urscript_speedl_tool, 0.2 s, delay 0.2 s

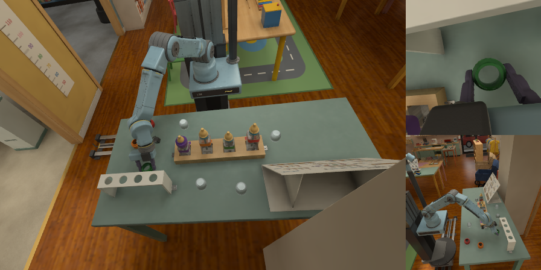R -320 752 360, 3 86 -50, -100 0 -7, 49. Base. Camera 806, -11 82 56, 99 13 0

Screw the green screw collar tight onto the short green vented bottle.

speedl(in_tool([0.048, -0.179, -0.148, 0.33, 0.03, -0.59]), a=5)
rq_move(103)
set_base([0.000, 0.000, 0.00])
